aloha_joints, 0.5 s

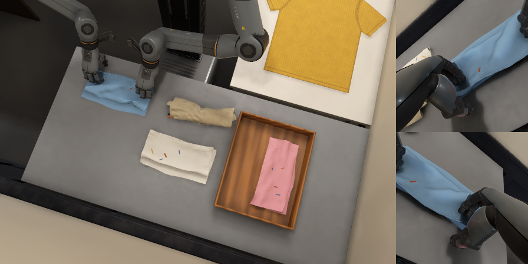R joints 59 66 -125 121 -12 -52 129, 373 -173 22, -8 7 -99, 100 1 -8, 50, tips 17 14 123, 27 79 124, 6 81 125, -16 80 121. L joints 29 40 -89 114 -5 -74 102, 370 18 21, -8 -7 -99, -100 -2 8, 51, tips 17 -13 123, 27 -80 125, 6 -81 124, -16 -80 121. Torso joints 768. Base. Camera 710 364 1165, -19 -7 -98, -32 95 0
[0.499, 0.698, -1.553, 1.990, -0.084, -1.297, 1.773, 0.53, 0.017, -0.013, 0.123, 0.027, -0.080, 0.125, 0.006, -0.081, 0.124, -0.016, -0.080, 0.121, 1.038, 1.155, -2.187, 2.117, -0.201, -0.903, 2.255, 0.52, 0.017, 0.014, 0.123, 0.027, 0.079, 0.124, 0.006, 0.081, 0.125, -0.016, 0.080, 0.121, 0.768, 0.000, 0.000, 0.000]

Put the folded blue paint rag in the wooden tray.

[0.499, 0.697, -1.552, 1.987, -0.077, -1.293, 1.771, 0.52, 0.017, -0.013, 0.123, 0.026, -0.080, 0.125, 0.006, -0.079, 0.125, -0.015, -0.080, 0.121, 1.038, 1.153, -2.187, 2.114, -0.197, -0.897, 2.255, 0.52, 0.017, 0.013, 0.123, 0.026, 0.080, 0.124, 0.006, 0.079, 0.125, -0.016, 0.080, 0.121, 0.768, -0.016, 0.000, 0.000]
